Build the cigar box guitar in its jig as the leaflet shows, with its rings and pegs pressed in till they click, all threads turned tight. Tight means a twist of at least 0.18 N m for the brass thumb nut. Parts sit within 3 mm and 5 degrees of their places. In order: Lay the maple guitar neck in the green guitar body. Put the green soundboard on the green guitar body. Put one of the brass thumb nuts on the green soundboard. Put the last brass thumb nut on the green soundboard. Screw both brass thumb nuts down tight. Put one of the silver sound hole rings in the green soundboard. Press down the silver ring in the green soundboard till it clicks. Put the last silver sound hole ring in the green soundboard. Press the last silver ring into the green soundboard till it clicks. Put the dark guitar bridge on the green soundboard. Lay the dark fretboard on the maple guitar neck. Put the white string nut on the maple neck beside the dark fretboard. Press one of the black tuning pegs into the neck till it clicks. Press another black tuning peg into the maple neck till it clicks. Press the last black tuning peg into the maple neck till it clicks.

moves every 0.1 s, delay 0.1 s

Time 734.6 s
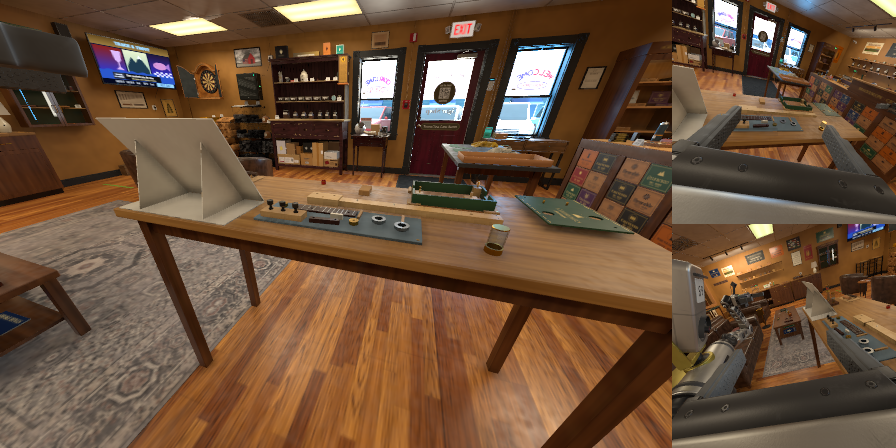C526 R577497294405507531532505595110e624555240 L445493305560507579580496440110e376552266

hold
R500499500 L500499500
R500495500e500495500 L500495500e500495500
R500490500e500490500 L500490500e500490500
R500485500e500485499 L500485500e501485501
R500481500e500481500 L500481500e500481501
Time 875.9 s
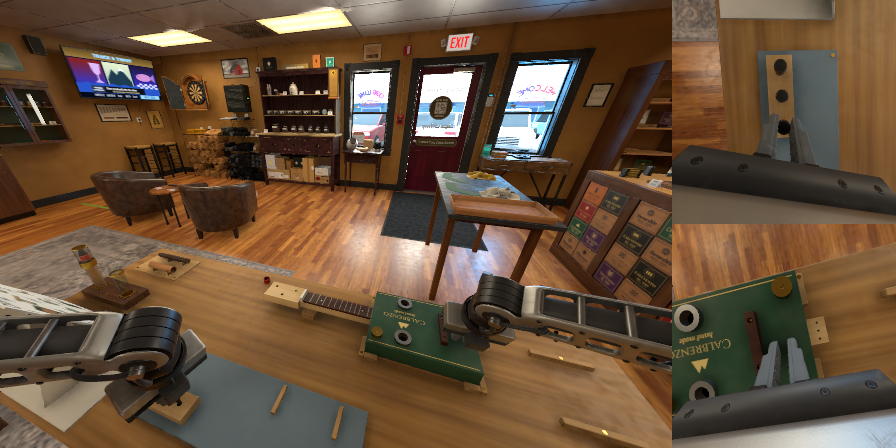C526 R570616338513591539595500469012e612547266 L424612308470593520554500584016e376542270

L512465520499506500500
L520475533500511500500e513492528
L527487543500514500500
L530495547500515500500
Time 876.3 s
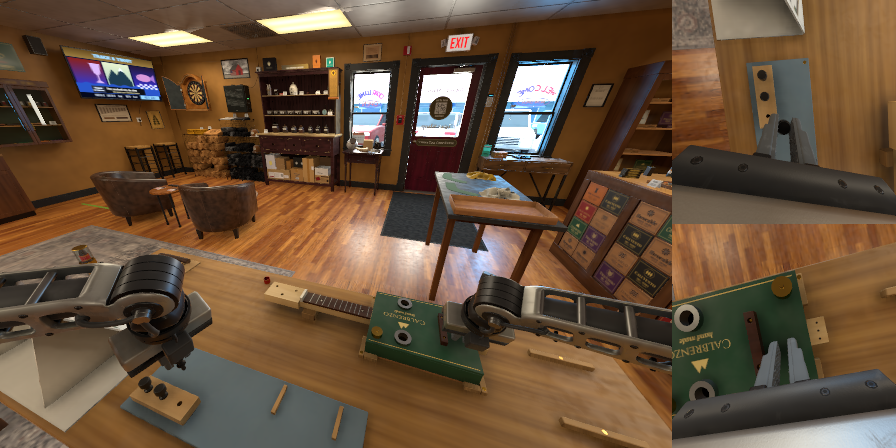C526 R570616338513591539595500469012e612547266 L429597316472594521561500579016e379539275

L531500549501516500500
L531501549501516500500
L532501549501516500500
L532501549501516499500
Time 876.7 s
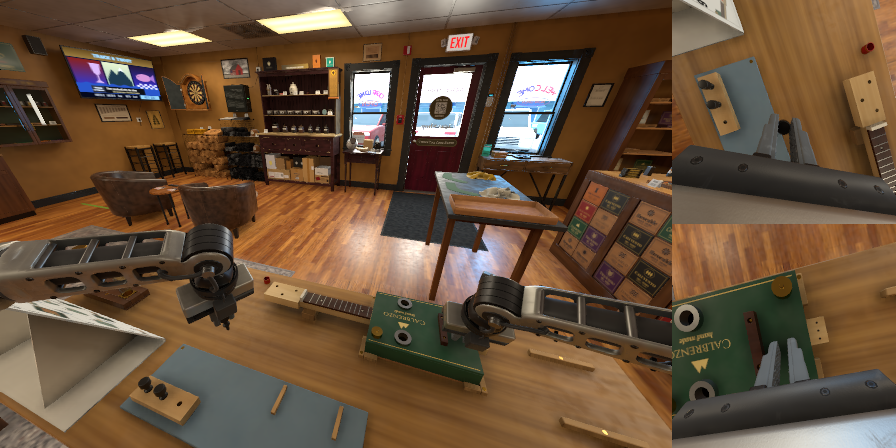C526 R570616338513591539595500469012e612547266 L442596336477594527577501563016e390539290

L531501549501516499500e530497526
L531501549501516500500
L531500549501516500500
L531503548500515499500
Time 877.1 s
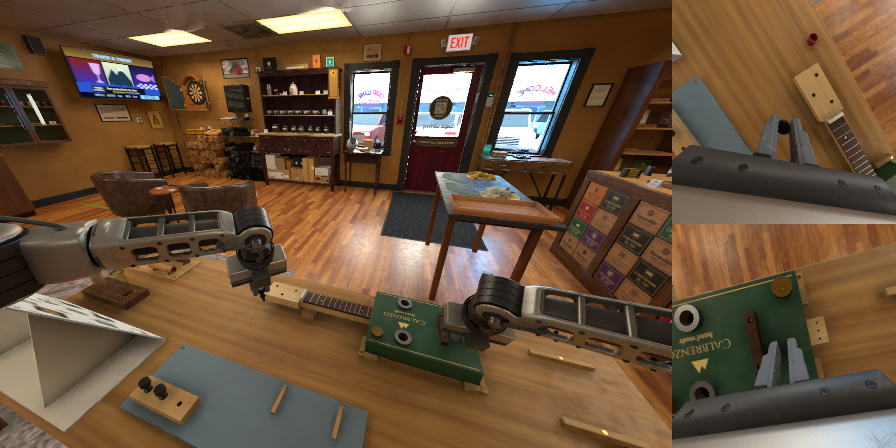C526 R570616338513591539595500469012e612547266 L455596357484594532590500544016e403538302

L528509545501515499500
L524516538501513500500
L515525524501508500500
L507529512
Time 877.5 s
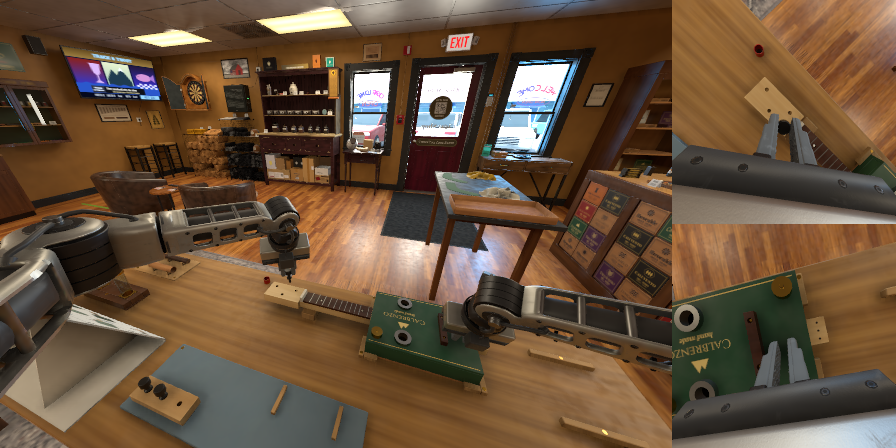C526 R570616338513591539595500469012e612547266 L467599375492594534597500524016e418541309

L501521504
hold
L500502500
hold
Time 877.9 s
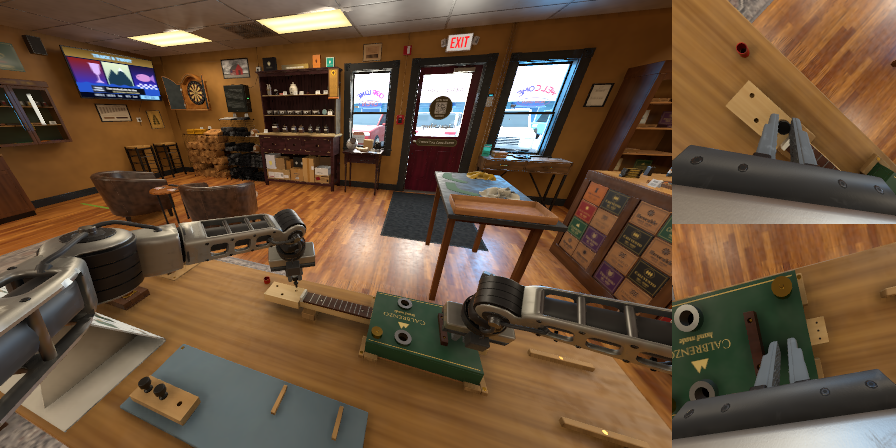C526 R570616338513591539595500469012e612547266 L469607378493593535598500521016e421545310

hold
hold
L500502500
L500504500
L500506500
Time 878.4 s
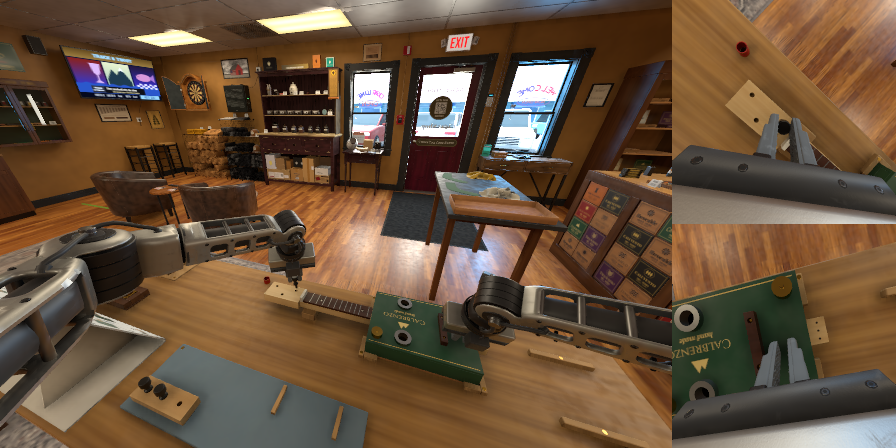C526 R570616338513591539595500469012e612547266 L469607378493593535598500521016e421545310

L500506501
L500506501
L501506501
L501507500
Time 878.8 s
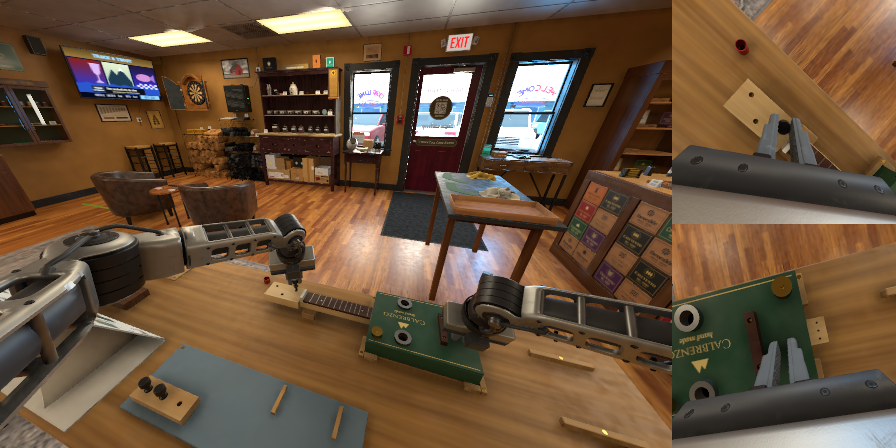C526 R570616338513591539595500469012e612547266 L469610378493593535598500521016e421546310

L500507500
L500507500
L500509499499500500500
L501510499
